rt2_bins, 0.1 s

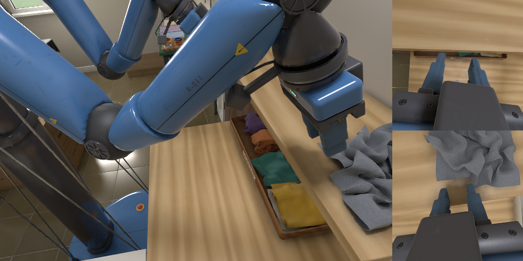R 625 -391 441, 43 0 -90, 1 -100 0, 30. L 549 -6 451, 66 -9 -74, -14 -99 0, 40. Base. Camera 420 -599 668, 6 76 -65, 99 -14 -8

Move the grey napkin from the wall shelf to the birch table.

0 132 134 124 128 134 128 231 128 128 128 128 128 128 146 128 128 128
